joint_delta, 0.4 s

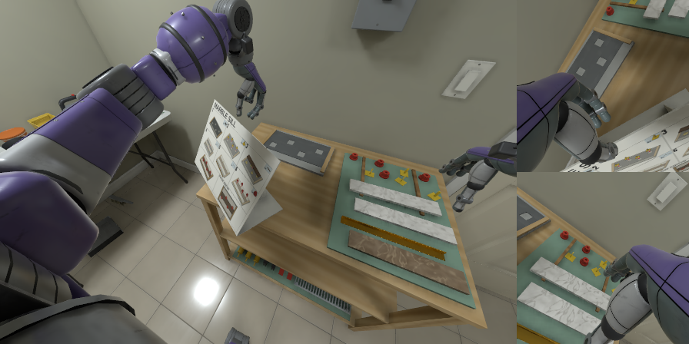R joints 58 36 -17 106 36 -98 23, 543 -252 254, 0 0 -100, 100 0 0, 96, tips 15 -12 123, 21 106 124, 4 106 125, -13 107 122. L joints 99 41 -60 66 76 -98 -9, 558 294 299, -37 21 -91, -79 44 42, 30, tips 15 -24 125, 23 -69 125, 6 -69 125, -10 -40 66. Torso joints 497. Base. Head 26 47. Camera 120 35 570, 61 30 -73, 44 -90 0

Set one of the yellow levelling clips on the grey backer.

Rm500496500 L507494500492498496498499t500500500i500500500m500500501r500500500 E499500
